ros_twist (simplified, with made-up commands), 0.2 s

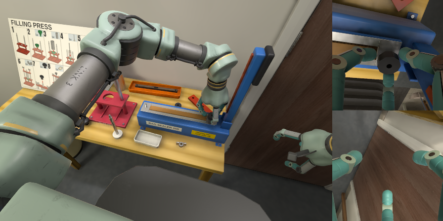R 453 -292 988, 40 13 -91, 91 2 41, 80, tips 0 -48 147, 42 24 147, -42 24 147. L 528 -33 971, -3 -11 -99, 71 -70 6, 38, tips 0 27 146, 22 -14 146, -24 -12 146. Base. Head 17 50. Camera 100 20 1476, 61 19 -77, 29 -96 0

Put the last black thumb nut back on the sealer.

right_twist: {linear: {x: 0.000, y: 0.000, z: 0.000}, angular: {x: 0.00, y: 0.00, z: 0.00}}
right_gripper: {position: 0.080}
right_thumb: {thumb_x: 0.000, thumb_y: 0.000, thumb_z: 0.000}
right_index: {index_x: 0.000, index_y: 0.000, index_z: 0.000}
right_middle: {middle_x: 0.000, middle_y: 0.000, middle_z: 0.000}
left_twist: {linear: {x: 0.002, y: -0.001, z: -0.002}, angular: {x: 0.00, y: 0.00, z: 0.00}}
left_gripper: {position: 0.042}
left_thumb: {thumb_x: 0.000, thumb_y: 0.000, thumb_z: 0.000}
left_index: {index_x: 0.000, index_y: 0.000, index_z: 0.000}
left_middle: {middle_x: 0.000, middle_y: 0.000, middle_z: 0.000}
cmd_vel: {linear: {x: 0.000, y: 0.000}, angular: {z: 0.00}}
head: {pan: 0.00, tilt: 0.00}
